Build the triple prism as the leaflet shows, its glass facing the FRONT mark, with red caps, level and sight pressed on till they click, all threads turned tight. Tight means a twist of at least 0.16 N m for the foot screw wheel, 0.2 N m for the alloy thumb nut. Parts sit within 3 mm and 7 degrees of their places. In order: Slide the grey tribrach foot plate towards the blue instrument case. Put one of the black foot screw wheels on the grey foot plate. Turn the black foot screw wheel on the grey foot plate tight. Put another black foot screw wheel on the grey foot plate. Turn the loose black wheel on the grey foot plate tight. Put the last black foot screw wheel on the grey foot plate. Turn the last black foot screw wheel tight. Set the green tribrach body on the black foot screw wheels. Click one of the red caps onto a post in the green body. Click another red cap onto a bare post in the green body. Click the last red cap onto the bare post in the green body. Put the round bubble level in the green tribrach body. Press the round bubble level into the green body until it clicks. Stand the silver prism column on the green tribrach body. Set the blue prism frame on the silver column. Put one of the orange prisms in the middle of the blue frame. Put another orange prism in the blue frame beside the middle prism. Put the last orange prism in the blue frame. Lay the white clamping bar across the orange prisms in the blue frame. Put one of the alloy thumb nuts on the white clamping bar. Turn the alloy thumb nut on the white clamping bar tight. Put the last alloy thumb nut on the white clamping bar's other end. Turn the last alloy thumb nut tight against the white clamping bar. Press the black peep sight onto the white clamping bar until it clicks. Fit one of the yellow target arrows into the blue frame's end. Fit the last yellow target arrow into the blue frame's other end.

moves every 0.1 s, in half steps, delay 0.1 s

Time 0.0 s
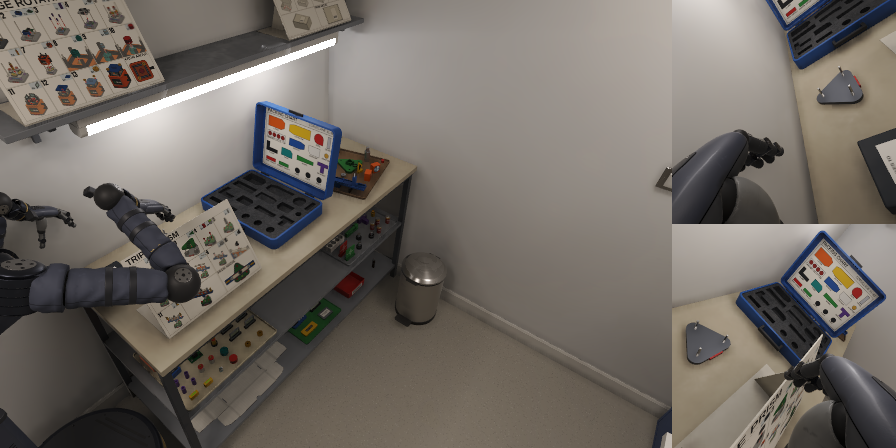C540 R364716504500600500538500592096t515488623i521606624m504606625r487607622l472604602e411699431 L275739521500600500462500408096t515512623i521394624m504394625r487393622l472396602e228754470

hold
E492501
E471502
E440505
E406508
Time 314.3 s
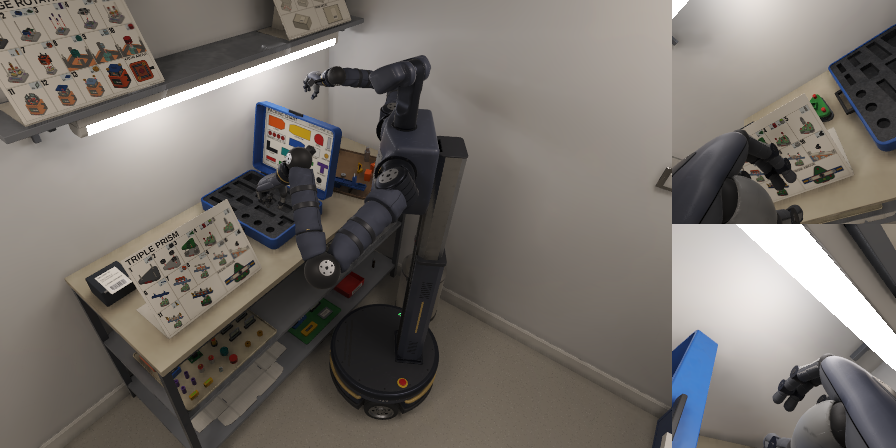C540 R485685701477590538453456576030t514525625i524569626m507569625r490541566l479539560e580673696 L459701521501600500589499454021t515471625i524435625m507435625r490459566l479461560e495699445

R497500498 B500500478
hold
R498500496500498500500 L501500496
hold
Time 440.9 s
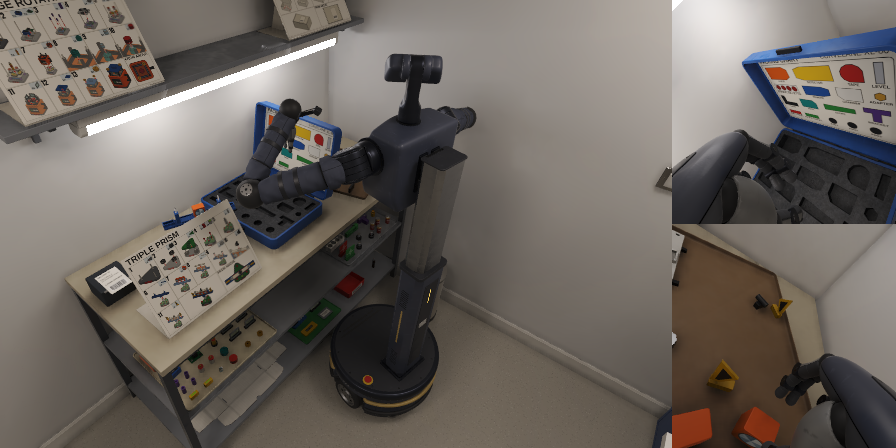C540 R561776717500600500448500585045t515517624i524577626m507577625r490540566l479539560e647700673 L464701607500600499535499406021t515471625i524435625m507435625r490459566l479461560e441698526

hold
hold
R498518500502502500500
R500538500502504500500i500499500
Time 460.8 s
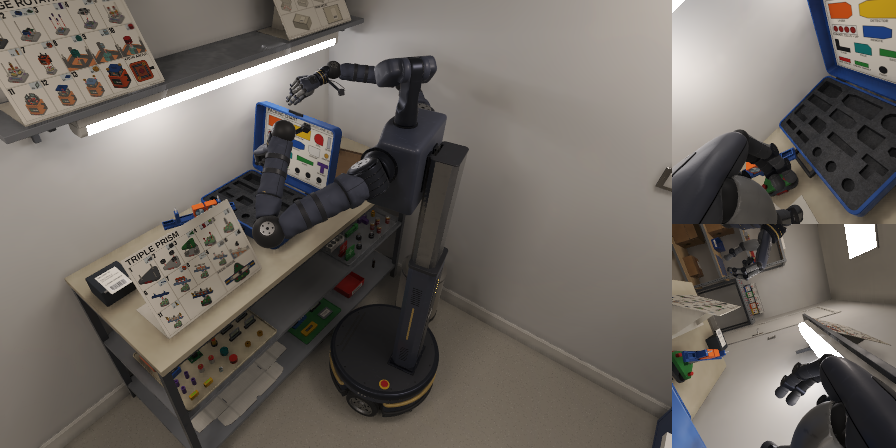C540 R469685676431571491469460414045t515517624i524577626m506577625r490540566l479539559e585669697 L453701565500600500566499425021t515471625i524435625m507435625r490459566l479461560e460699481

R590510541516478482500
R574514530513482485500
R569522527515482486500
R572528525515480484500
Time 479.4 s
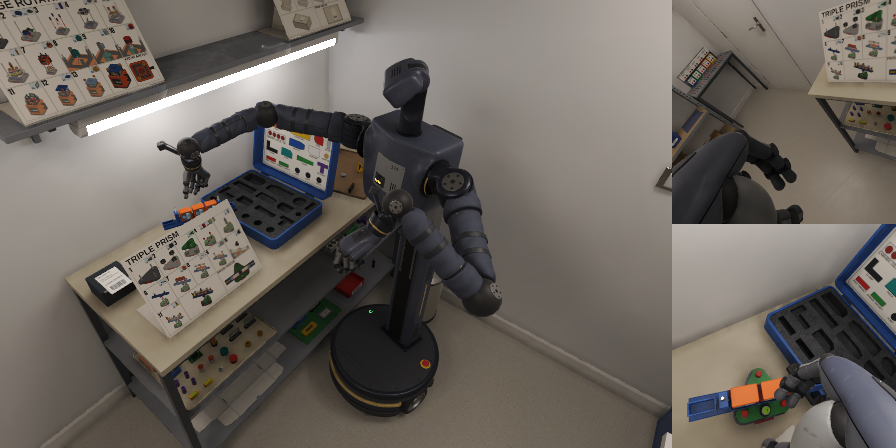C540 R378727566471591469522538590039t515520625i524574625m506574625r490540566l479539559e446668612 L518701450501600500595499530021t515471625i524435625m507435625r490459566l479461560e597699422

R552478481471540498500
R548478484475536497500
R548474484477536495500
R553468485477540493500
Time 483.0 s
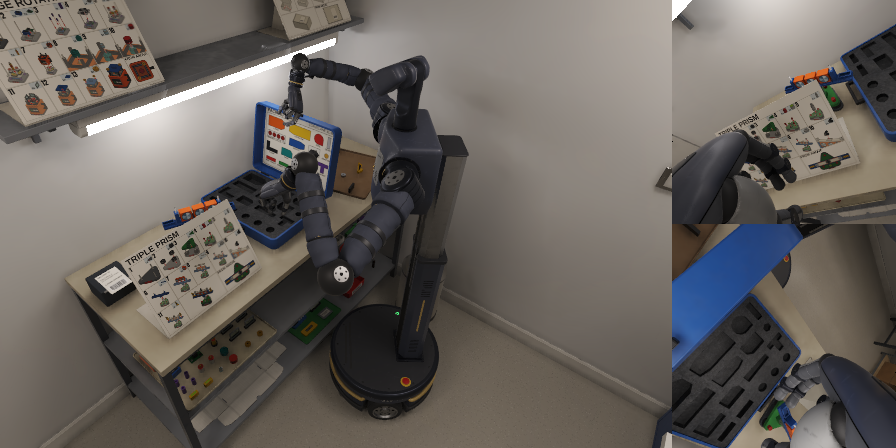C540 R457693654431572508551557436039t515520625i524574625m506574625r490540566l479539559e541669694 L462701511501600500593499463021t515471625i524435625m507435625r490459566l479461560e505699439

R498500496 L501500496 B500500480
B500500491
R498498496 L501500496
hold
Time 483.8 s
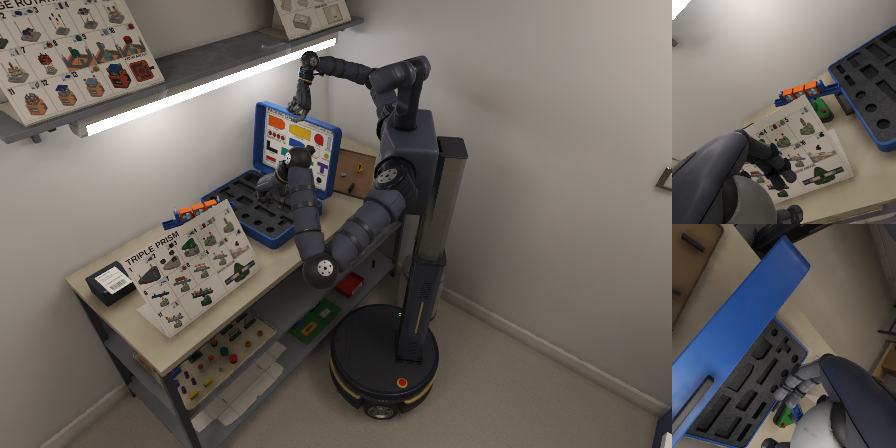C540 R463693661431572513547557433039t515520625i524574625m506574625r490540566l479539559e550669696 L460701518501600500590499456021t515471625i524435625m507435625r490459566l479461560e498699443

R513478516481510505500
R520472526475514508500
R528472536471516510500
R531476544471518507500
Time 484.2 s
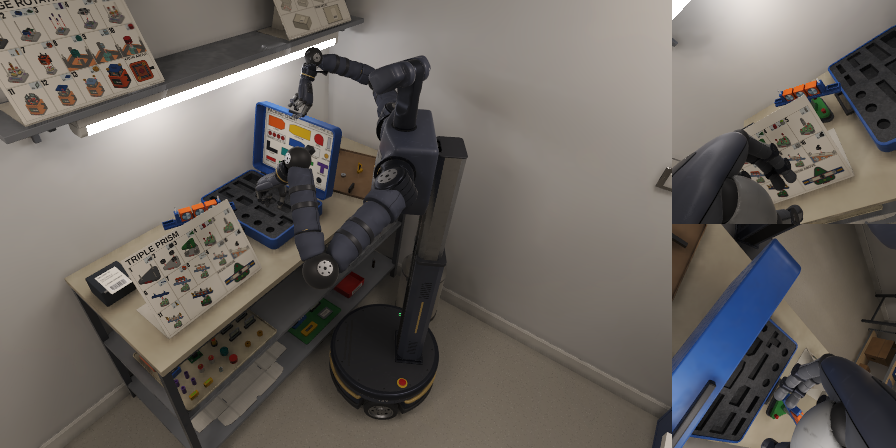C540 R465689664430571509541550424039t515520625i524574625m506574625r490540566l479539559e555670697 L459701517501600500590499456021t515471625i524435625m507435625r490459566l479461560e498699443

R532482547472520506500
R534488551473520504500
R537494556475522503500
R540500558476522501500
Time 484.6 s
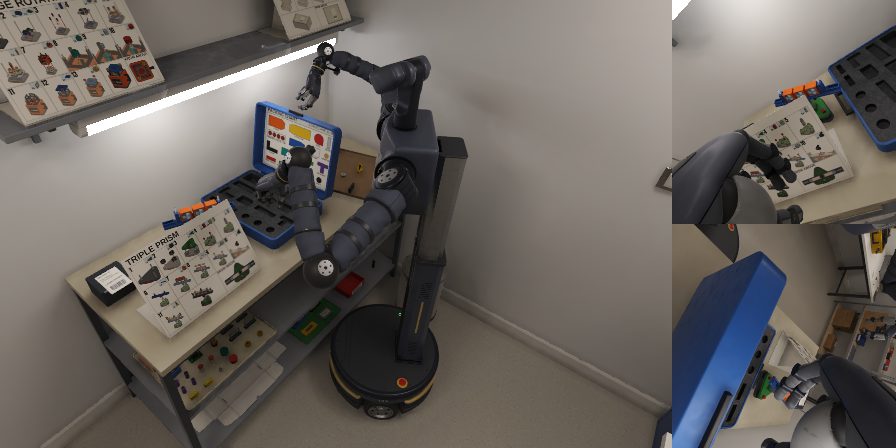C540 R472685674427569504527534410039t515520625i524574625m506574625r490540566l479539559e568674697 L460701518501600500590499456021t515471625i524435625m507435625r490459566l479461560e498699443

R540508556477520499500
R536514550481518498500
R530520545485516496500
R525524539487516494500
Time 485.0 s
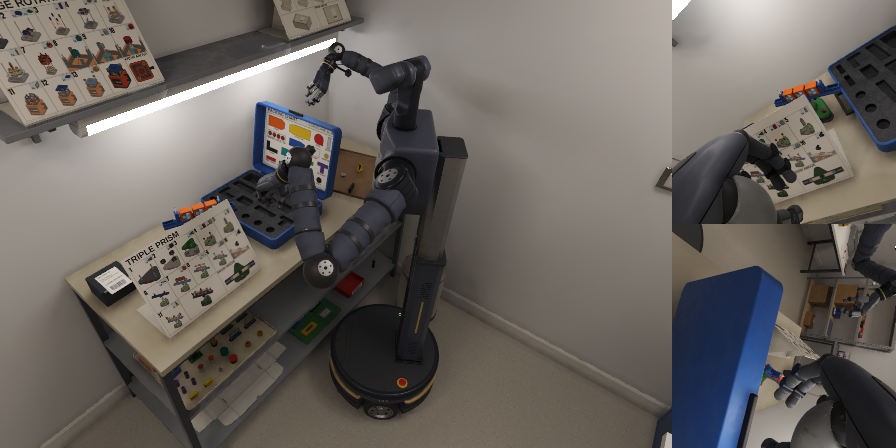C540 R481686686428569504512519403039t515520625i524574625m506574625r490540566l479539559e579677695 L460701518501600500590499456021t515471625i524435625m507435625r490459566l479461560e498699443

R524526537488514493500e521512494
R522530536491514492500
R521534535492512491500
R519538534492512488500
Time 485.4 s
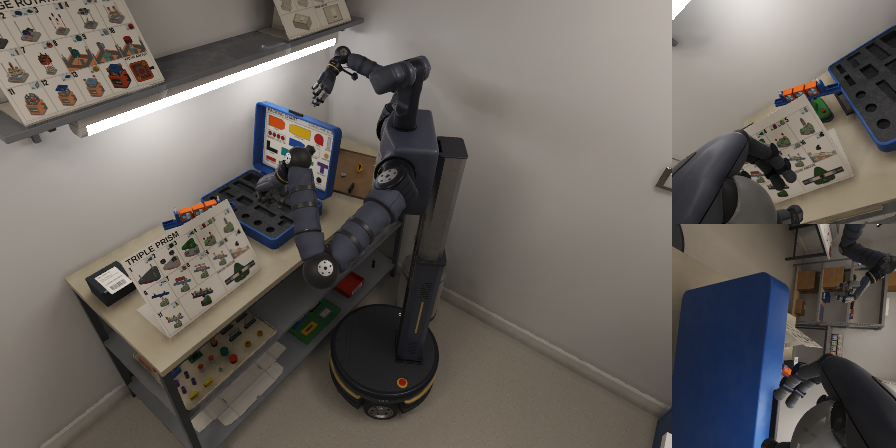C540 R486692694432573505502509400039t515520625i524574625m506574625r490540566l479539559e584679694 L460701518501600500590499456021t515471625i524435625m507435625r490459566l479461560e498699443

R516540531492512488500
R513542526492510488500
R509542523493508487500
R507548523493508487500
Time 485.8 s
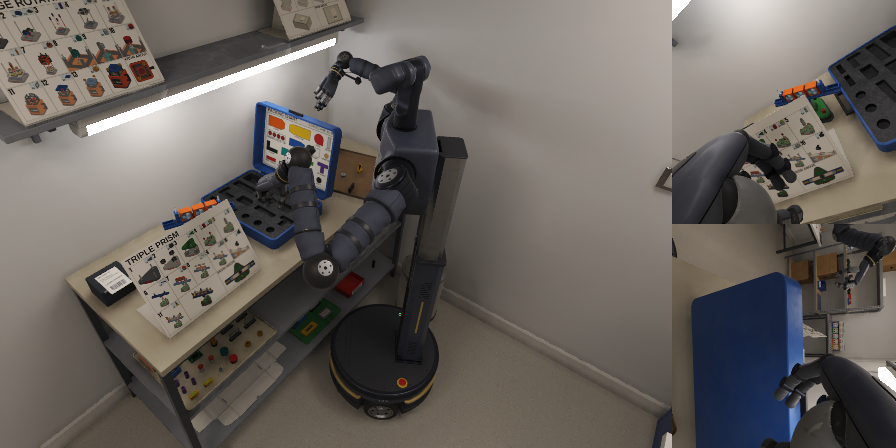C540 R490701701439579505495503400039t515520625i524574625m506574625r490540566l479539559e586679693 L460701518501600500590499456021t515471625i524435625m507435625r490459566l479461560e498699443

R503556525493510484500
R498568527492510478500
R493578525491510477500
R489570520492508478500
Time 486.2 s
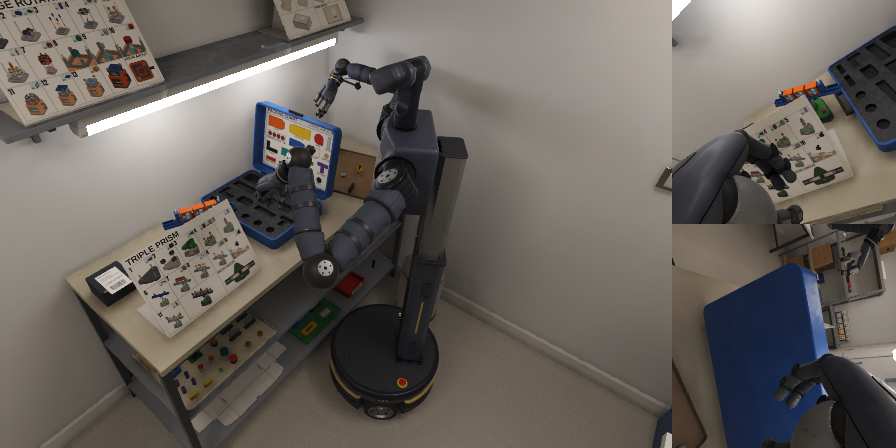C540 R491713706450586504488498401039t515520625i524574625m506574625r490540566l479539559e583677694 L460701518500600500590500456021t515471625i524435625m507435625r490459566l479461560e498699443

R486558514494506482500
R483558512495506483500
R480566512497506482500
R473582511496508479500
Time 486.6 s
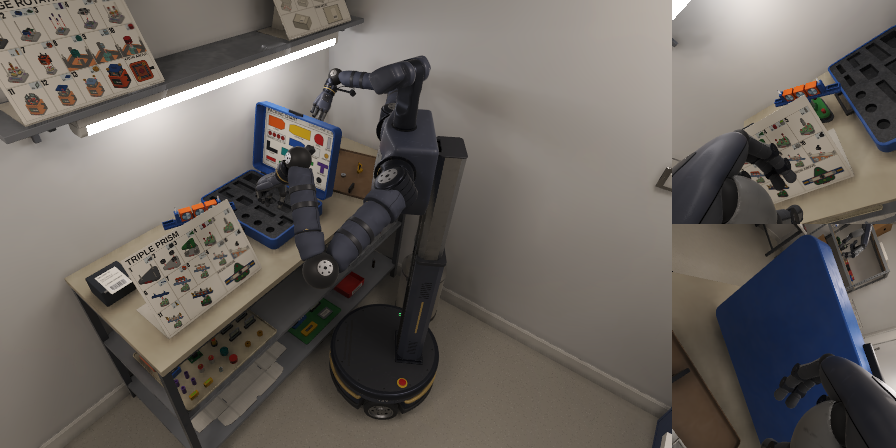C540 R488729710465593501482495402039t515520625i524574625m506574625r490540566l479539559e571676697 L460701518500600500590500456021t515471625i524435625m507435625r490459566l479461560e498699443

R466596513498510477500
R466602516499512479500
R470600514500512484500e419512498
R474598513502512488500
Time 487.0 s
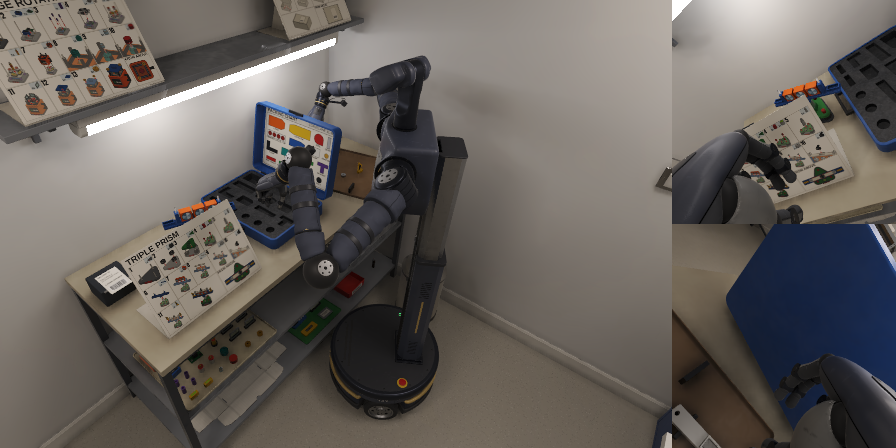C540 R482747713478598501475496403039t515520625i524574625m506574625r490540566l479539559e558678697 L460701518500600500590500456021t515471625i524435625m507435625r490459566l479461560e498699443

R477592512504514493500
R484598510502514494500
R487594510503514497500
R492578506503512497500
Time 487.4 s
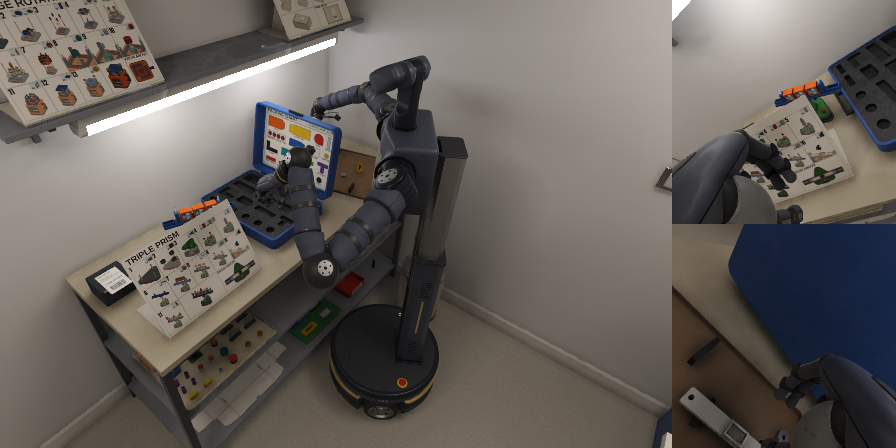C540 R478771716486599503464498407039t515520625i524574625m506574625r490540566l479539559e540687693 L460701518500600500590500456021t515471625i524435625m507435625r490459566l479461560e498699443

R496556502503508500500
R500528500503504500500
R501508498
hold
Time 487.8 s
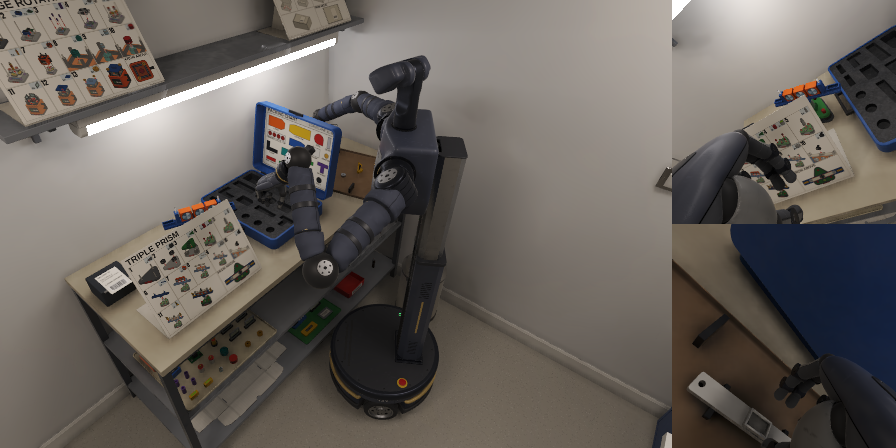C540 R477781716488599506459500409039t515520625i524574625m506574625r490540566l479539559e537692692 L459701518501600500590499456021t515471625i524435625m507435625r490459566l479461560e498699443

hold
hold
hold
R502518501
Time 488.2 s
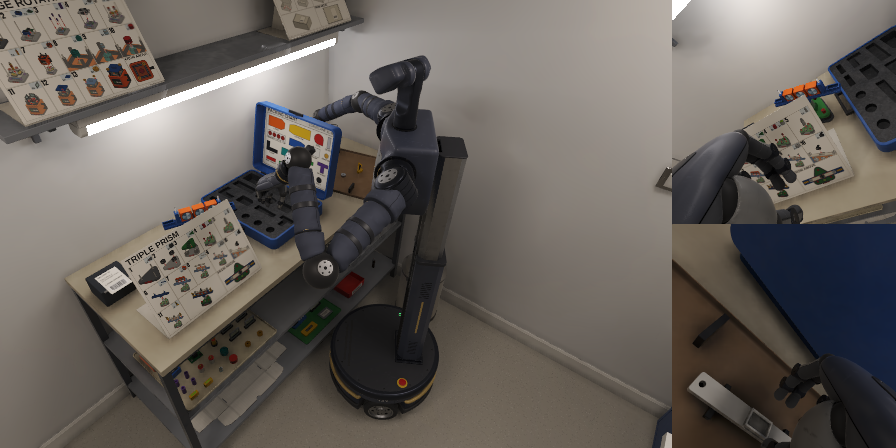C540 R477781716488599506459500409039t515520625i524574625m506574625r490540566l479539559e537692692 L459701518501600500590499456021t515471625i524435625m507435625r490459566l479461560e498699443

R503538503499500502500t500503500i500498500m500498501
R503548500t500506499i500497500m500498500r500500499
R500544500t500504500i500497500m500498500r499500500
R498528499t500511500i500489500m500490500r499500500
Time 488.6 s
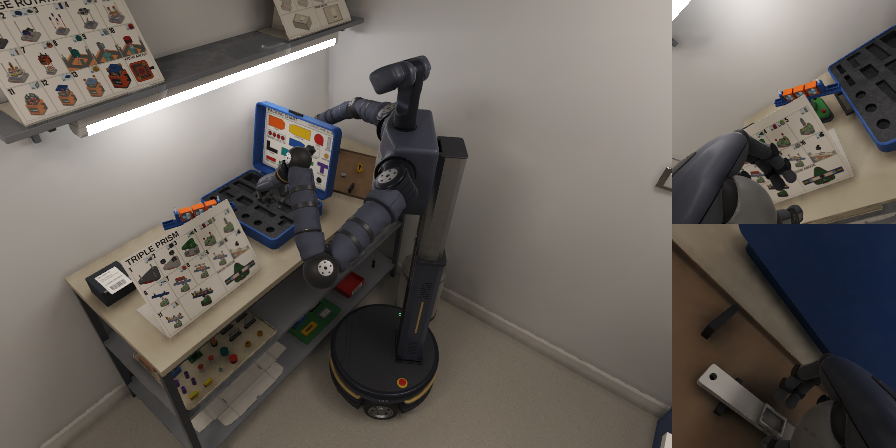C540 R477790716487599505459499409033t515524624i524571625m506572625r490540566l479539559e532700687 L460701518501600500590499456021t515471625i524435625m507435625r490459566l479461560e498699443

Rt500506499i500496499m500497499r500501500
Rt502522493i499489497m500489496r500501498l500500498
Rt500499500i500499500m500495500r501500500l500500501
Rt500501500i499499500m500500501l500500501
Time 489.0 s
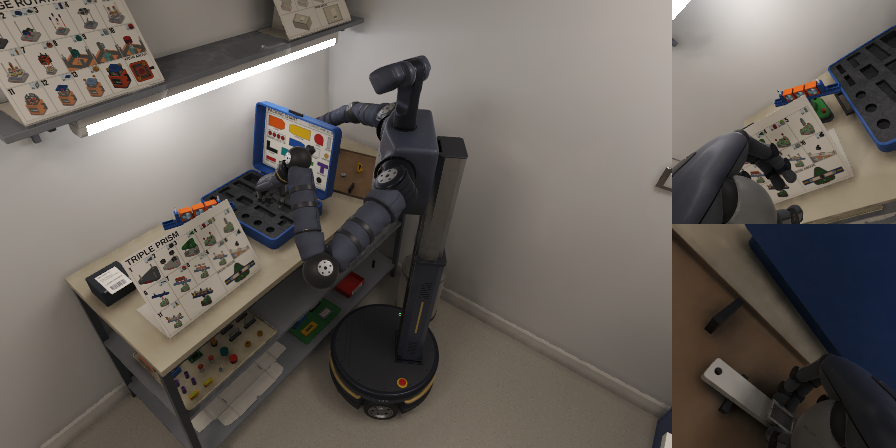C540 R477791716487599505459500409020t516531623i524566625m506566624r490541565l479539558e531702687 L460701518500600500590499456021t515471625i524435625m507435625r490459566l479461560e498699443

Rt501516495i498490498m500493498r500500499l500500499
Rt504535484i498484494m499487493r500500497l501500497
R500498500500502500500t505539480i498480492m499483491
R500490500500506500500t505537481m499484492r500500497l501501497
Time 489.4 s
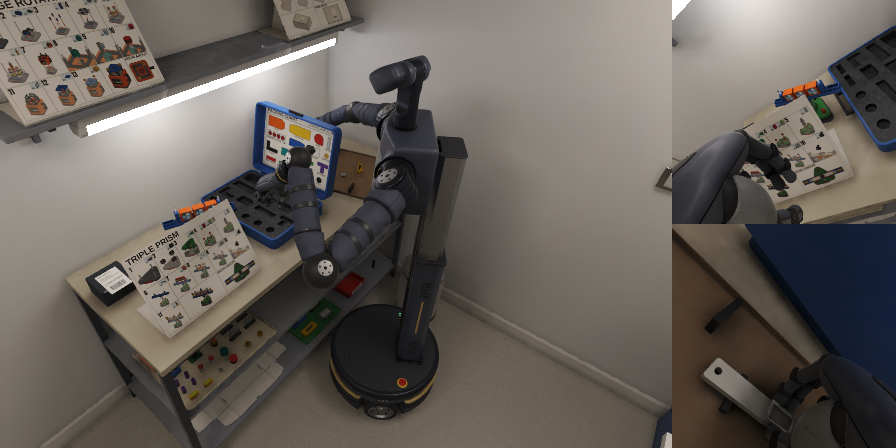C540 R477791716487599505459500409016t515534623i524565625m505564623r490540563l479539557e531701687 L460701518501600500590499456021t515471625i524435625m507435625r490459566l479461560e498699443

R500482500500512500500t505536482i497478492m500483493r500500497
R500478503502532501500l500500498
R497478500500552503500t504532484i496480492r500500497l500500498
R496478502501568506500t504529486i495482493m499484492l500500498
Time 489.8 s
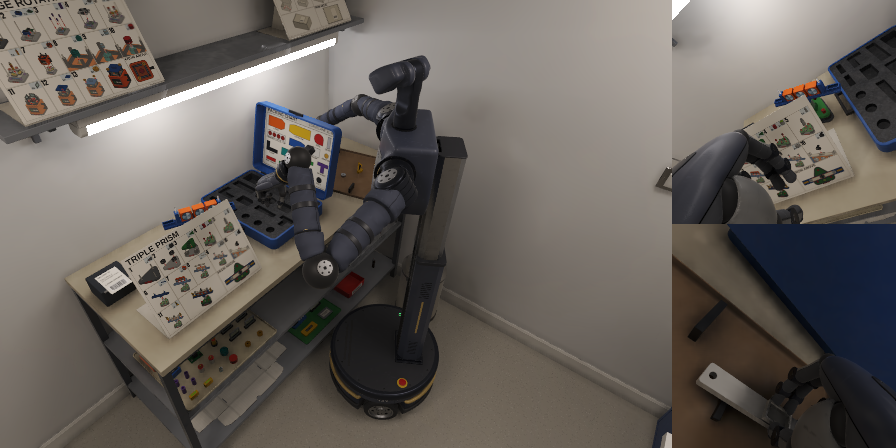C540 R477787717488599509439500420014t515535623i525564625m507564625r490540560l479540554e541692693 L459701518501600500590499456021t515471625i524435625m507435625r490459566l479461560e498699443

R491478505504578508500t503526489i496484494m499486493r500501497l500501498
R488476511504580511500t503523490i497485494m499487494l500501498
R486474517501578514500t503522491i498486495m499488495
R487470525500578518500t503522491m499489495r499501499l500501499
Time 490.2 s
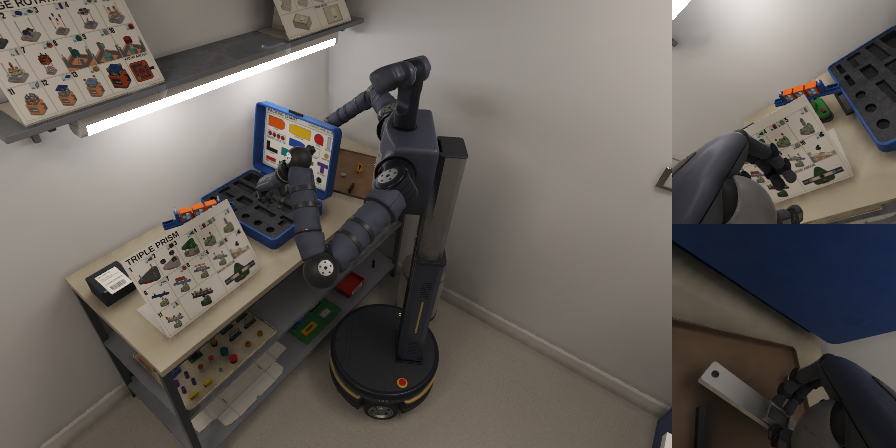C540 R474782719489598517406495466015t515534623i523564625m506564624r491541557l479541552e555684696 L460701518501600500590499456021t515471625i524435625m507435625r490459566l479461560e498699443

R490466531499578520500i499487496r499501499l500501499
R495460537499576520500
R499452543499576520500
R504444552499576517500t502524490r500501499
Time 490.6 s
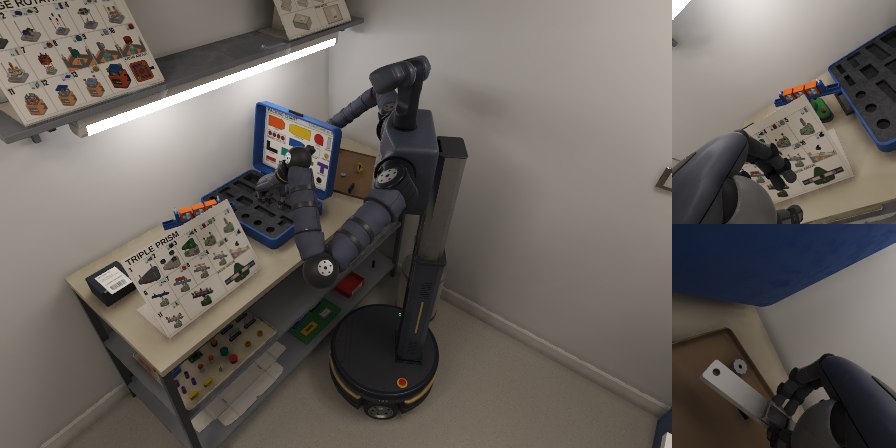C540 R473775726486596523403482515015t516533623i524564625m506564624r490542556l478542551e560681697 L460701518501600500590499456021t515471625i524435625m507435625r490459566l479461560e498699443

R509438556496572515500
R506434549494560511500
R504430542492550506500
R504410537491546505500t502523491
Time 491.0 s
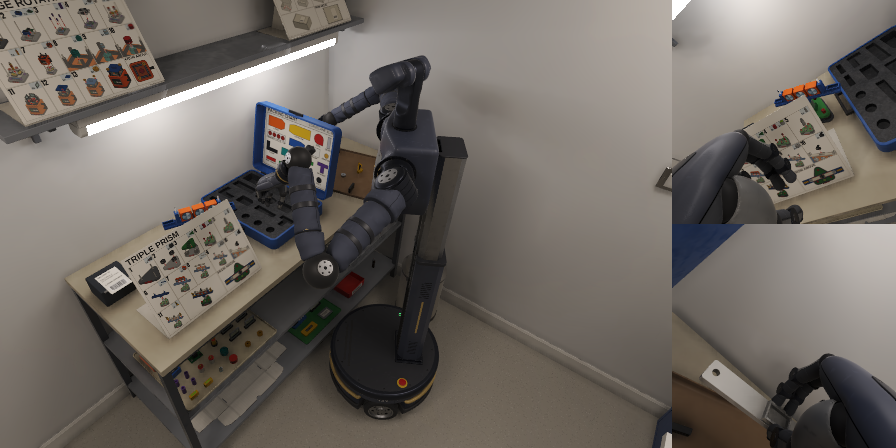C540 R474762737488596525424475560015t515533623i524564625m506564624r490543556l478542551e564678697 L460701518501600500590499456021t515471625i524435625m507435625r490459566l479461560e498699443

R506390531488546506500
R506378518485540506500
R509376505483532505500
R510382490483520505500
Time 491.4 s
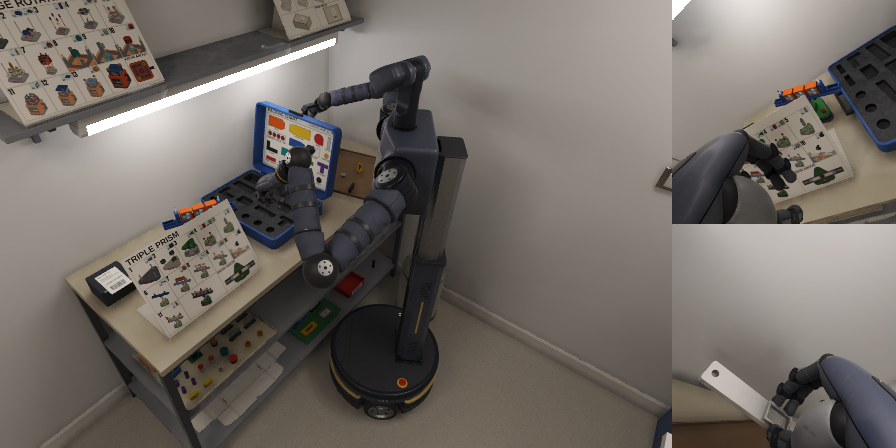C540 R476736742491598517450481585016t515533623i524563625m506564624r490543556l478542551e570676697 L460701518501600500590499456021t515471625i524435625m507435625r490459566l479461560e498699443

R509390476486512504500
R510390459487504503500
R508388442492498501500
R508392427496490499500
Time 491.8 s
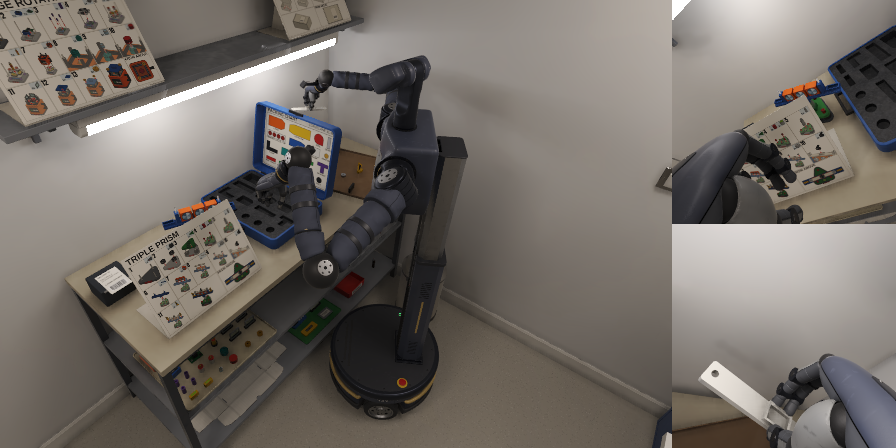C540 R478713733490599508454488588016t515533623i524563625m506563624r490543556l478542551e575676696 L460701518501600500590499456021t515471625i524435625m507435625r490459566l479461560e498699443

R504400413501482498500
R503412399511476496500
R504424390519474495500
R505436386524472496500
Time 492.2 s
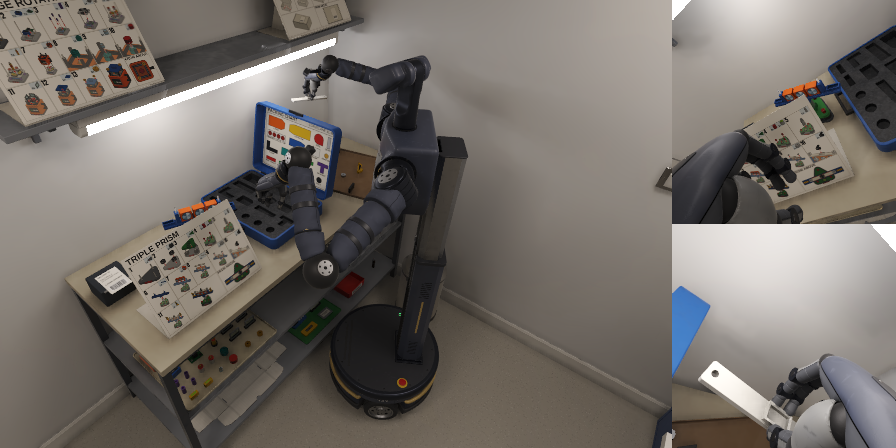C540 R480694713491599513441484579016t515533623i524563625m506563624r490543556l478542551e576675696 L460701518501600500590499456021t515471625i524435625m507435625r490459566l479461560e498699443

R506448389525472495500
R505466411522476495500
R504480439515484497500
R501492470508492499500
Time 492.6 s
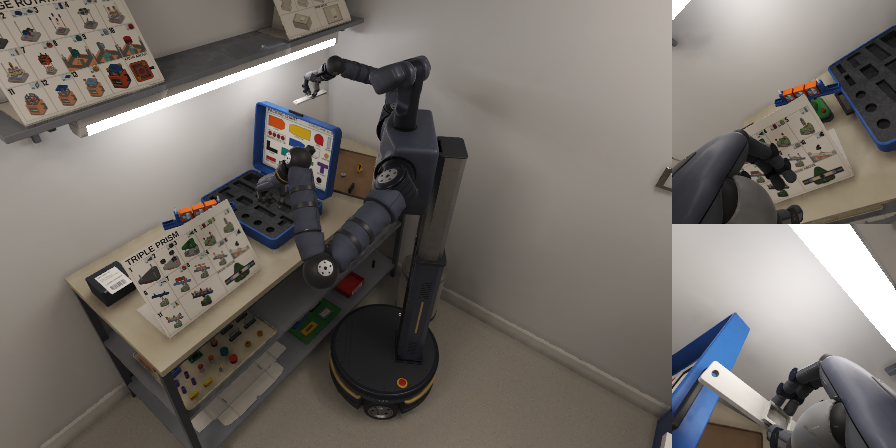C540 R481686694490596527429475565016t515533623i524563625m506563624r490543556l478542551e573674696 L460701517501600500590499456021t515471625i524435625m507435625r490459566l479461560e498699443

R499498492503496500500
hold
hold
hold
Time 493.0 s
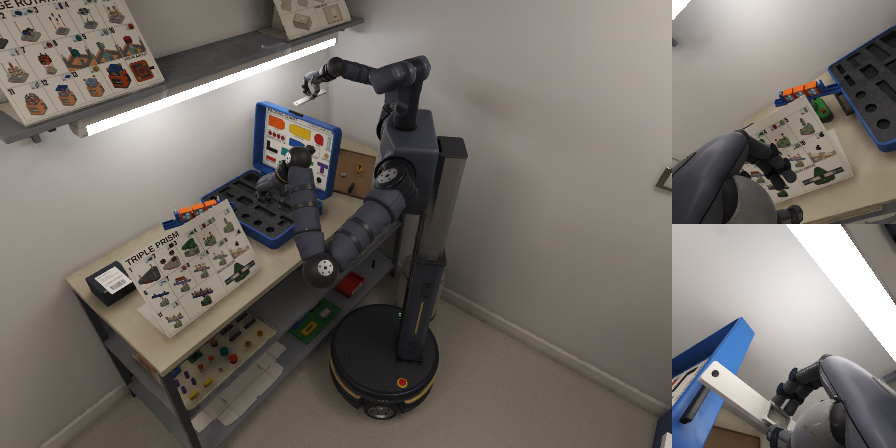C540 R481686693490596528427474564016t515533623i524563625m506563624r490543556l478542551e573674697 L460701518501600500590499456021t515471625i524435625m507435625r490459566l479461560e498699443

B500500505
B500500514
B500500525
R498498496 L500500497 B500500535
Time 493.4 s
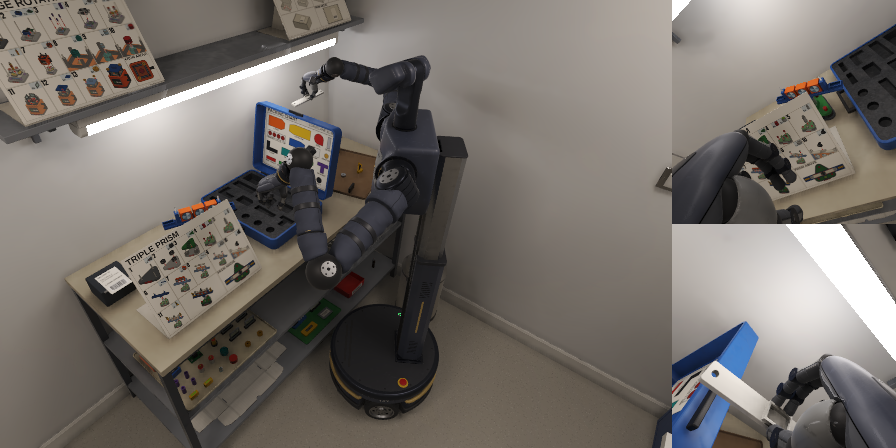C540 R476686690489596527425474561016t515533623i524563625m506563624r490543556l478542551e568674696 L461701514501600500592499460021t515471625i524435625m507435625r490459566l479461560e502699441

B500500545
R498498496 L501500496 B500500553
B500500560
B500500567
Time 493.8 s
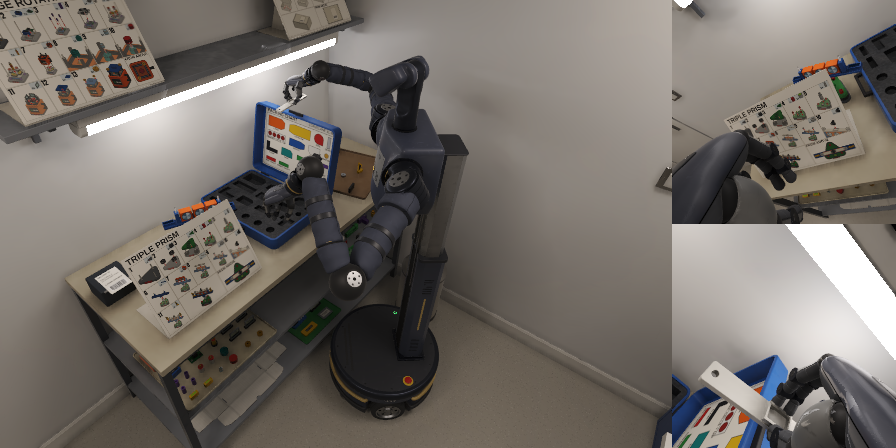C540 R460686676486596526418474551016t515533623i524563625m506563624r490543556l478542551e553674695 L468701499501600500596499472021t515471625i524435625m507435625r490459566l479461560e515699434

R500498497 L502500499 B500500573
B500500577
B500500579
B500500581
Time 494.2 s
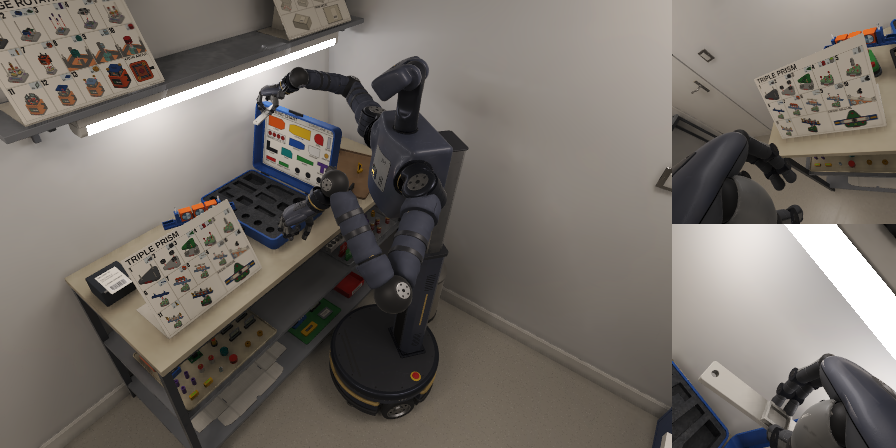C540 R434686644480596521408474529016t515533623i524563625m506563624r490543556l478542551e516674684 L485701475501600500600499496021t515471625i524435625m507435625r490459566l479461560e551699422

B500500581
B500500580
B500500578
B500500575
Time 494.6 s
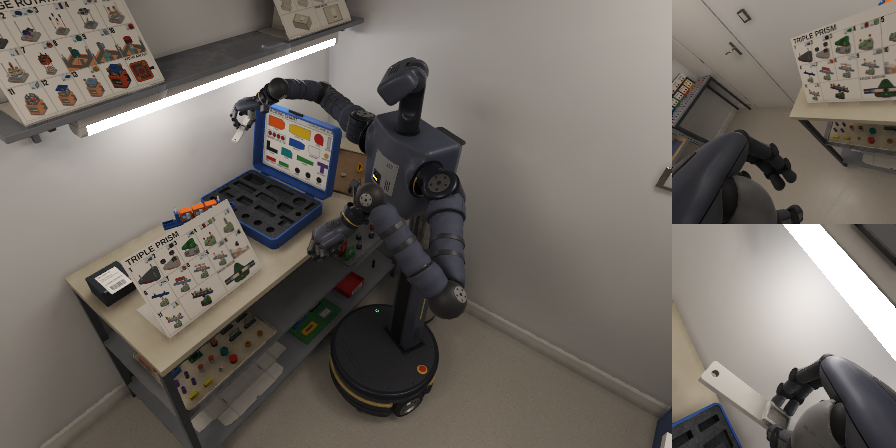C540 R417686608475596516404474506016t515533623i524563625m506563624r490543556l478542551e487674667 L507701456501600500598499520021t515471625i524435625m507435625r490459566l479461560e583699421

B500500569
B500500562
R500500502 B500500555
B500500547
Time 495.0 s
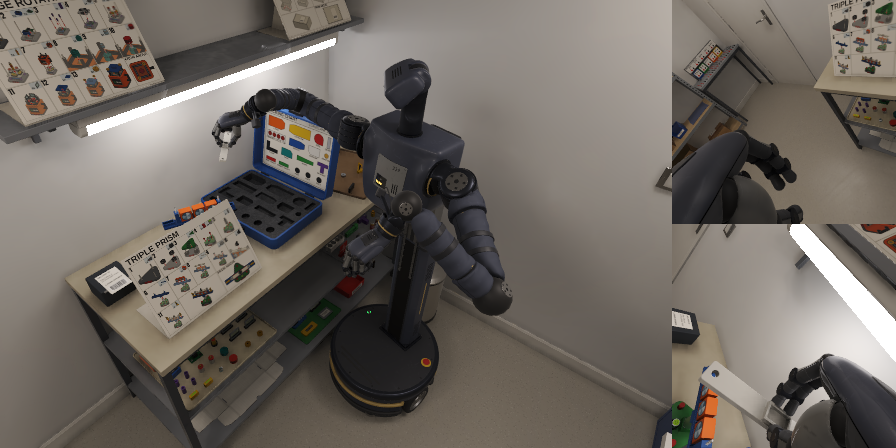C540 R410685577473596511404474488016t515533623i524563625m506563624r490543556l478542551e468674648 L528701445500600500592499538021t515471625i524435625m507435625r490459566l479461560e609699425

R500500504 B500500538
B500500528
L498500502 B500500518
R500500502 B500500508
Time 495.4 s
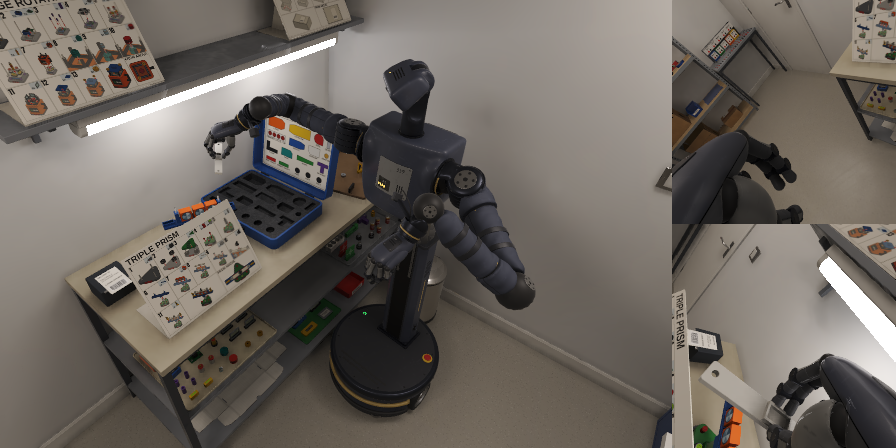C540 R409686564472596509406474480016t515533623i524563625m506563624r490543556l478542551e461674640 L537701442500600500589500546021t515471625i524435625m507435625r490459566l479461560e619699428

R500500504
hold
hold
L500500500
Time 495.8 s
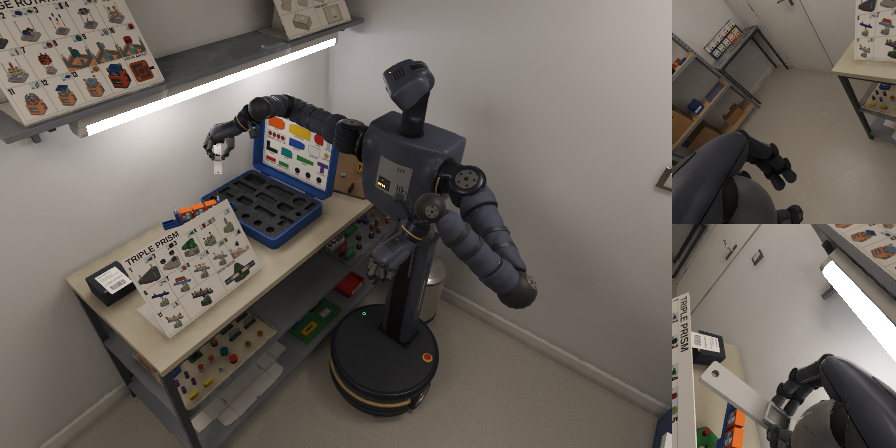C540 R409686563472596508406474479016t515533623i524563625m506563624r490543556l478542551e460674639 L538701442500600500588499547021t515471625i524435625m507435625r490459566l479461560e621699429

hold
hold
hold
R493512514496504496500
R487528525492508492500
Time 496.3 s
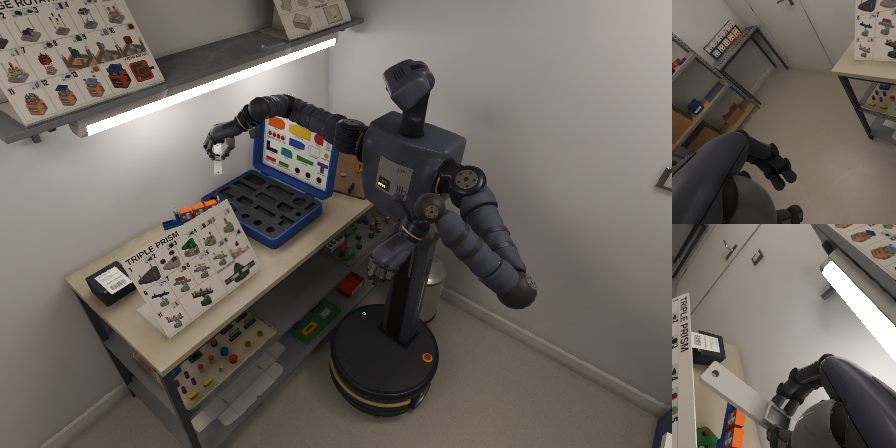C540 R409686563472596508406474479016t515533623i524563625m506563624r490543556l478542551e461674640 L538701442500600500588499547021t515471625i524435625m507435625r490459566l479461560e621699429

R478544539489514489500
R472552545485516489500
R468550542484518491500
R470546534486516491500
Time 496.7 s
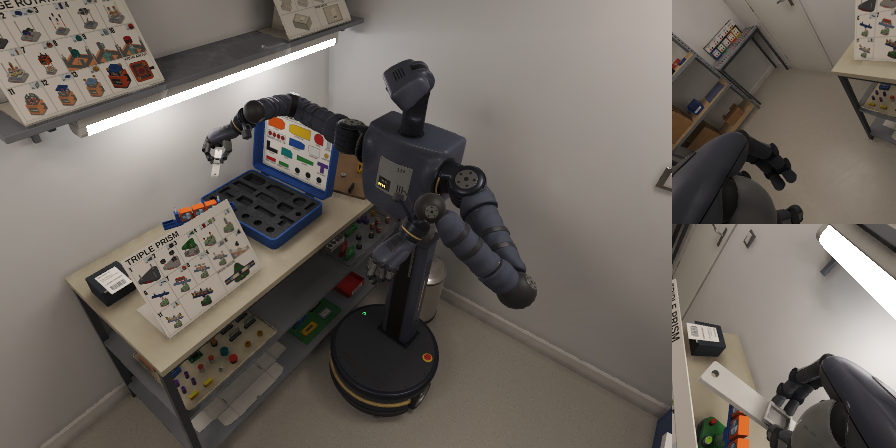C540 R404696571480598502402481491016t515533623i524563625m506563624r490543556l478542551e468676646 L538701442500600500588499547021t515471625i524435625m507435625r490459566l479461560e621699429

R471542527488516493500
R471540521490516493500
R471538519492516494500
R471538517492516494500t502523491i497487495
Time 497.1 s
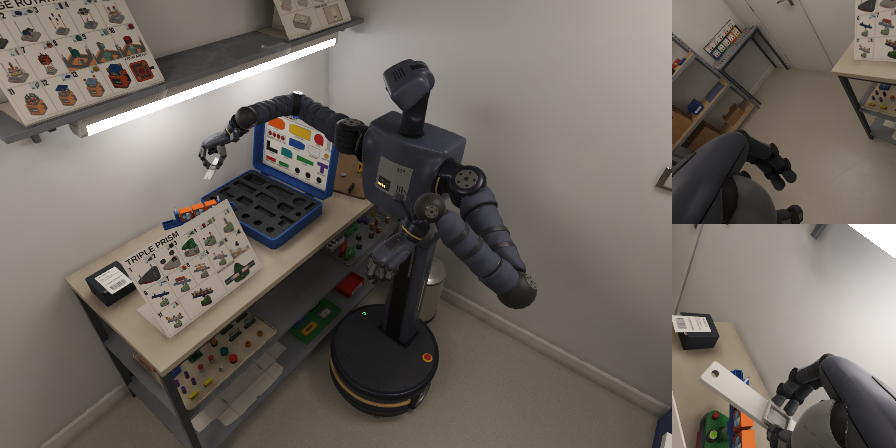C540 R398705576486599495401486505016t515533623i524563625m506563624r490543556l478542551e469675647 L538701442500600500588499547021t515471625i524435625m507435625r490459566l479461560e621699429

R471534513494516494500
R471532511494516494500
R472532509494516494500
R472532507496518492500t502525490i499486495m500489495
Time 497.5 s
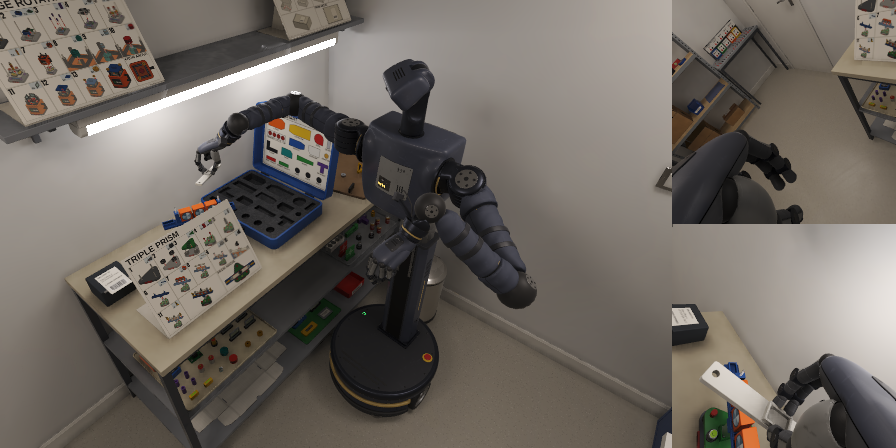C540 R392712579490599493402491515015t515533624i522563625m506563624r490543556l478542551e468675645 L538701442500600500588499547021t515471625i524435625m507435625r490459566l479461560e621699429

R466536506497522490500
R462538504495526490500
R462536504495528488500
R466534502497528488500
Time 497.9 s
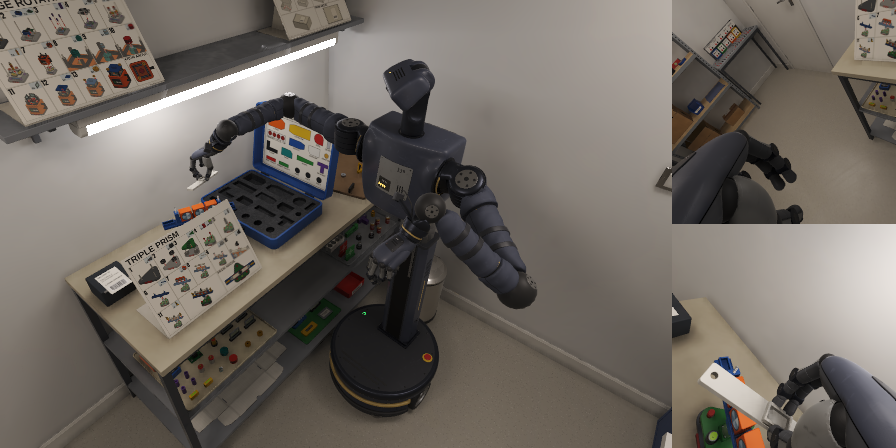C540 R384721580496599490406500534015t515533624i523563625m506563624r490543556l478542551e460675639 L538701442500600500588500547021t515471625i524435625m507435625r490459566l479461560e621699429

R468536498499532486500
R468536496501536486500
R476530497501532488500
R486524497502524492500
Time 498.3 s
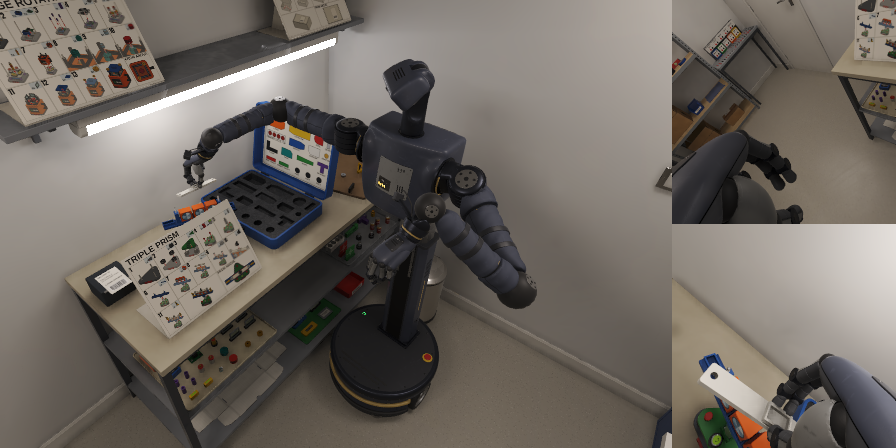C540 R377729580504599488417510555015t515533624i523563625m506563624r490543556l478542551e452676629 L538701442500600500588500547021t515471625i524435625m507435625r490459566l479461560e621699429

R492522498506522492500
R494522498508524492500
R494522498510526493500
R496524498512526493500e476500457
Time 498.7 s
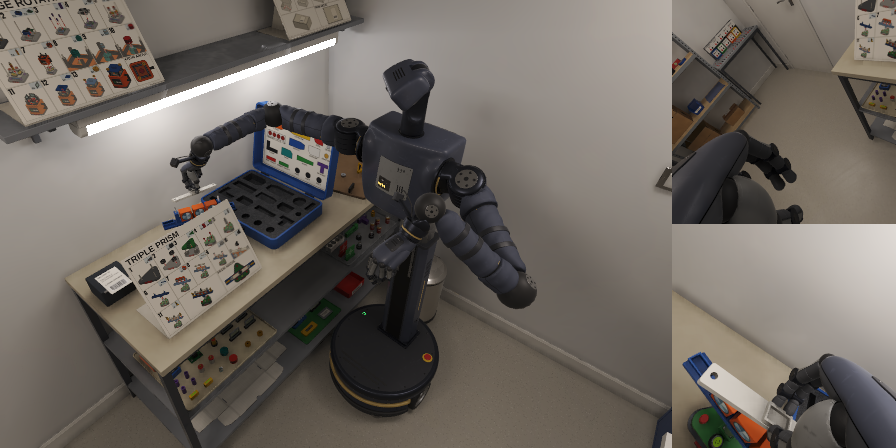C540 R376734580508599492429512569015t515533624i523563625m506563624r490543556l478542551e447677621 L538701442500600500588500547021t515471625i524435625m507435625r490459566l479461560e621699429

R498526498514526495500e476502455
R498524498516526497500e477504451
R500520498518524497500
R500516496518520499500
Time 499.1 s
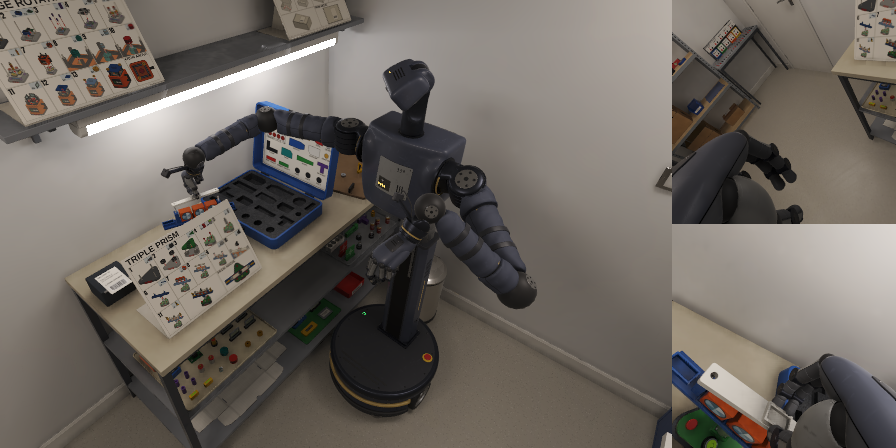C540 R375739580512599501444506583015t515533624i523563625m506563624r490543556l478542551e443678611 L538701442500600500588499547021t515471625i524435625m507435625r490459566l479461560e621699429

R500510498512512501500
hold
Rt503524490
hold
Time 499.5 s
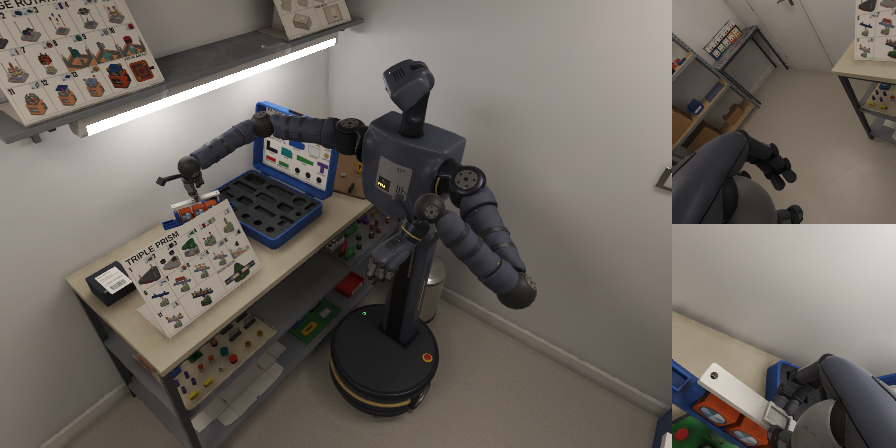C540 R375741579512599507451500587015t515533624i523563625m506563624r490543556l478542551e442679607 L538701442500600500588499547021t515471625i524435625m507435625r490459566l479461560e621699429

R502500500500500502500
R504502498504502506500
R504506498505504512500
R504508500
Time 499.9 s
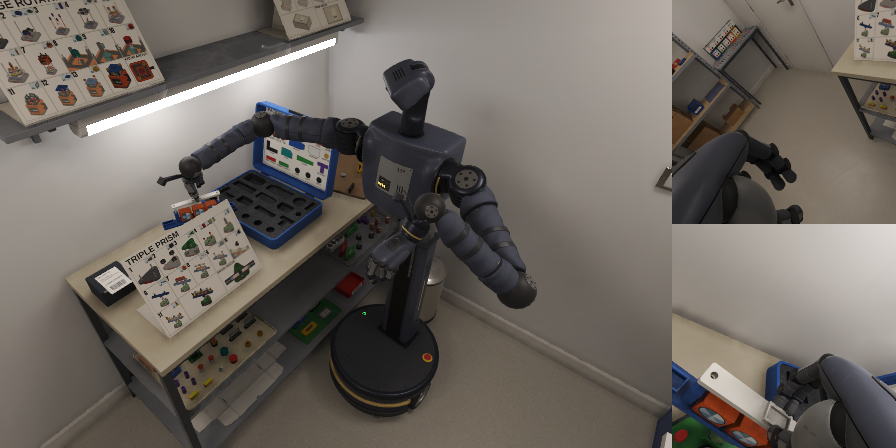C540 R375741579509599508452497587015t515533623i523563625m506563624r490543556l478542551e442679608 L538701442500600500588499547021t515471625i524435625m507435625r490459566l479461560e621699429

R502512502
R500520502
R500528500
R500524500502500500500
